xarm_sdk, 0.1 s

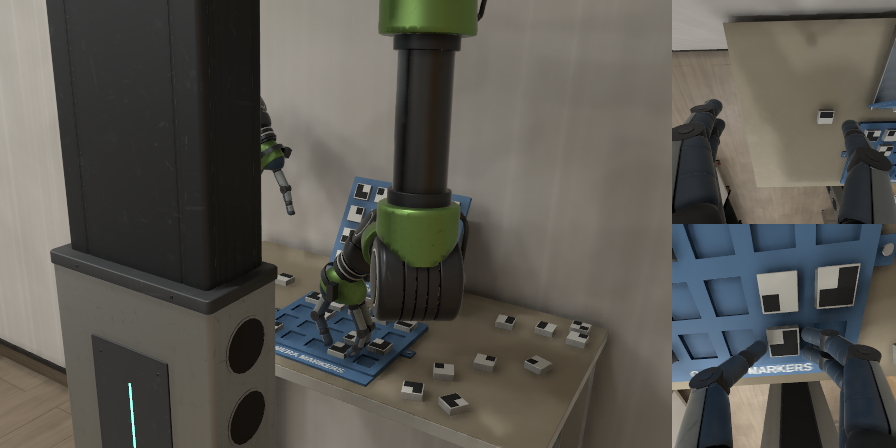R 318 10 32, 0 1 -100, -1 -100 -1, 38, tips 0 -27 145, 12 27 146, -12 28 146. L 613 400 158, -1 0 -100, -13 -99 0, 126, tips 0 75 145, 12 -74 147, -12 -74 147. Base. Camera -629 -540 632, 81 49 -32, 52 -85 3
right.set_servo_cartesian([317.9, 9.9, 31.5, -179.6, -0.2, -0.7])
right.set_gripper_position(254)
right.move_thumb(0.0, -27.3, 145.2)
right.move_index(11.5, 27.4, 146.2)
right.move_middle(-11.5, 27.7, 146.1)
left.set_servo_cartesian([613.5, 400.2, 157.9, 179.8, 0.4, -7.3])
left.set_gripper_position(850)
left.move_thumb(0.0, 75.2, 145.4)
left.move_index(11.5, -74.1, 146.5)
left.move_middle(-11.5, -74.1, 146.5)
base.move(0.0, 0.0, 0.0)

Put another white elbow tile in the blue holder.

right.set_servo_cartesian([317.2, 8.3, 53.1, -179.6, -0.2, -0.7])
right.set_gripper_position(259)
right.move_thumb(0.0, -28.3, 145.2)
right.move_index(11.5, 27.8, 146.2)
right.move_middle(-11.5, 28.1, 146.1)
left.set_servo_cartesian([613.4, 400.2, 157.9, 179.8, 0.4, -7.3])
base.move(-0.2, 0.0, 0.0)
